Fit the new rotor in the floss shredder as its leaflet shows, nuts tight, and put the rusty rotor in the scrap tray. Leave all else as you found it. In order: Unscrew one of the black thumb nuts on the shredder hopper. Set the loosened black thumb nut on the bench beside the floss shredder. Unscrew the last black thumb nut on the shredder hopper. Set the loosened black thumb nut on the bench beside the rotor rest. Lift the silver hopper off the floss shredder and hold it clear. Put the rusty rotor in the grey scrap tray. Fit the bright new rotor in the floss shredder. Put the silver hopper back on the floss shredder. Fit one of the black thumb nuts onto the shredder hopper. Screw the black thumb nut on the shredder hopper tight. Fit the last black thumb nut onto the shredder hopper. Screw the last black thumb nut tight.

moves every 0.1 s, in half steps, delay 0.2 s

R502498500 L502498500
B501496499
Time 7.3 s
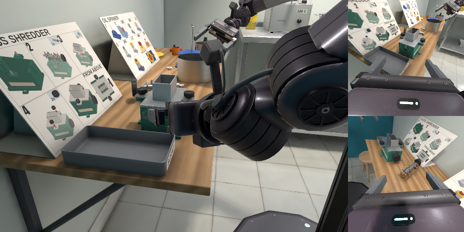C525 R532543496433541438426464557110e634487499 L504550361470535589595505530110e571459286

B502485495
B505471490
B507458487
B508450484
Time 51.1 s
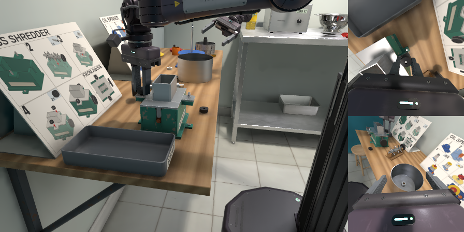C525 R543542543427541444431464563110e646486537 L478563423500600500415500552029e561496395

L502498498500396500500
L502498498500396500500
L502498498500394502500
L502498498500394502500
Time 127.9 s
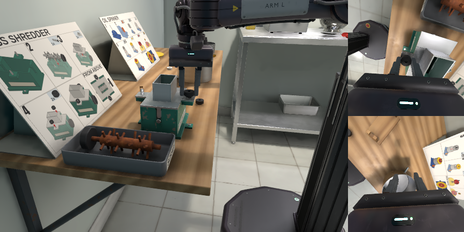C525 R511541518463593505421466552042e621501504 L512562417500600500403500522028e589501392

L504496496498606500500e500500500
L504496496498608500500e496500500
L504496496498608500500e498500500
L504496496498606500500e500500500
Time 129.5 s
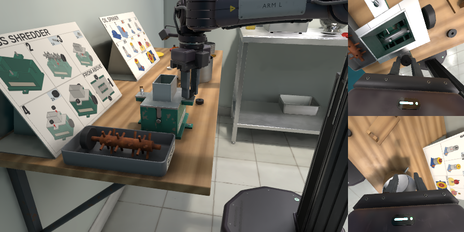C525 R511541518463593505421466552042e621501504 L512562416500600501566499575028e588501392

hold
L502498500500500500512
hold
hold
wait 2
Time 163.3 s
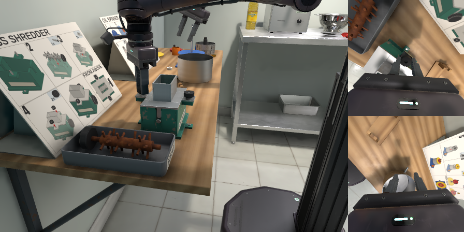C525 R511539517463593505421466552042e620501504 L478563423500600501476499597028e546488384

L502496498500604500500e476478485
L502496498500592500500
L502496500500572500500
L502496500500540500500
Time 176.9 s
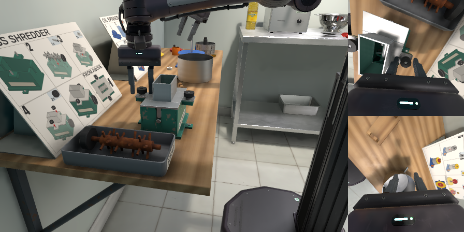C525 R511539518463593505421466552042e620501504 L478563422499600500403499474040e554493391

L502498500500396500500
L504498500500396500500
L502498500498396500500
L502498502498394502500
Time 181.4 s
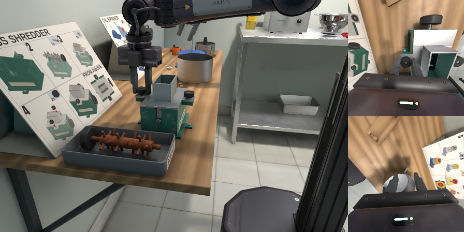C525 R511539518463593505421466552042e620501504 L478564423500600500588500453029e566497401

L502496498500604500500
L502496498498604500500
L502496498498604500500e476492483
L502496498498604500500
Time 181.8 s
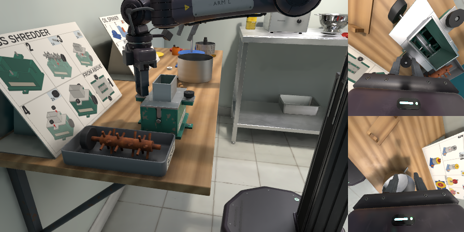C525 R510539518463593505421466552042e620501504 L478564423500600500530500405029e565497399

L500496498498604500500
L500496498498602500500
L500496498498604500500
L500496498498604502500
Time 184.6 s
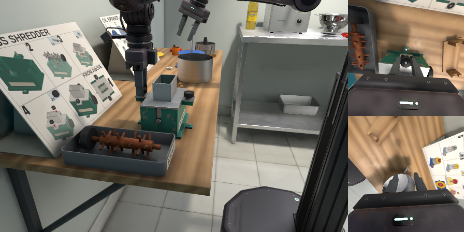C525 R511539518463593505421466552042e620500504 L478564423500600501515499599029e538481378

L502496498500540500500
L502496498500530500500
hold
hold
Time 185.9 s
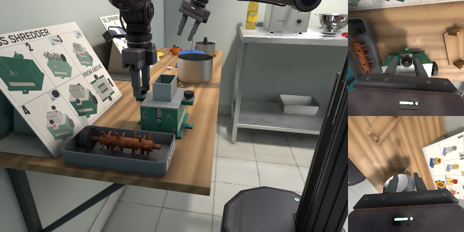C525 R511539517463593505421466552042e620501504 L478563422500600501535499594045e537479377

hold
L504498500
hold
L506498502
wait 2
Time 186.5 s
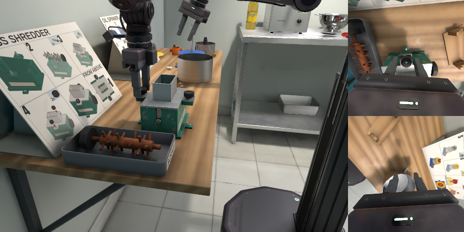C525 R511539518463593505421466552042e620501504 L478563422500600501535499594045e537479377

hold
L502490500498486500514
L502482500498474500500
L502474500498464502500
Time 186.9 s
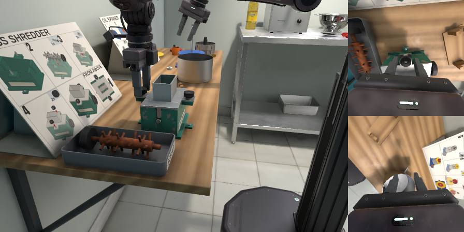C525 R511539518463593505421466552042e620501504 L478563422500600501533499594045e537480377

L504470500500456502500
L506456500506450510500
L508442500512446518500
L512428496517438526500e542508441
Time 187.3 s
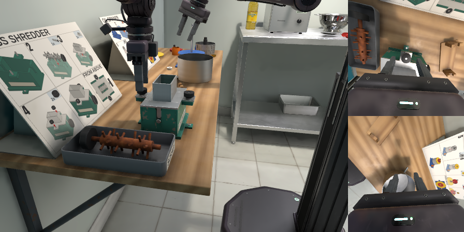C525 R511539518463593505421466552042e620501504 L478557423499600501504499600059e538480377

L512420498521434527500e534486421
L514426500521440525500e526478429
L512438500517448522500e527490453
L508454500512462518500e523500475
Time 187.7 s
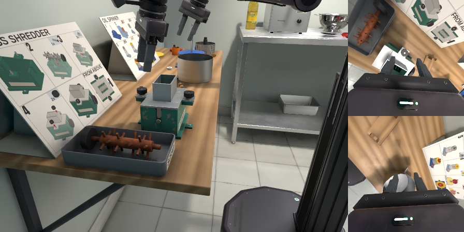C525 R511539517463593505421466552042e620500504 L481540422475596509457480588059e548480360

L504468500508474512500
L504482502504486506500
hold
hold
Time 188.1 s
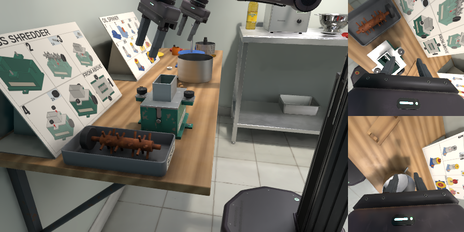C525 R511539518463593505421466552042e620501504 L482533422464593509441470575059e552480356

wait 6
L500498500
hold
L502498502
hold
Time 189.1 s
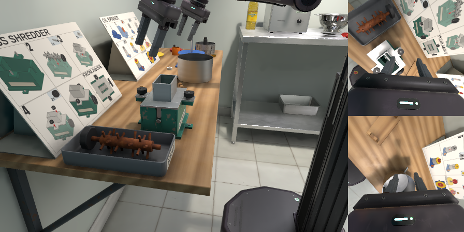C525 R511539518463593505421466552042e620501504 L481533422464593509441470575059e552480356

hold
hold
hold
hold
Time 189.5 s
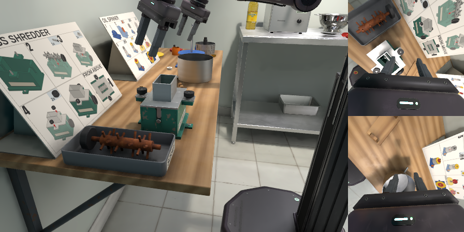C525 R511539518463593505421466552042e620501504 L481533422464593509441470575059e552480356

hold
hold
hold
hold
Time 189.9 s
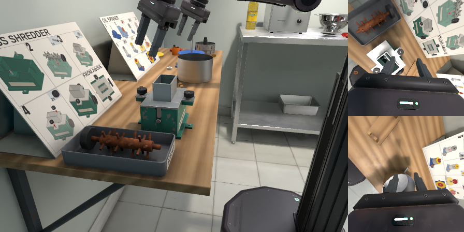C525 R511539518463593505421466552042e620501504 L481533422464593509441470575059e552480356

done
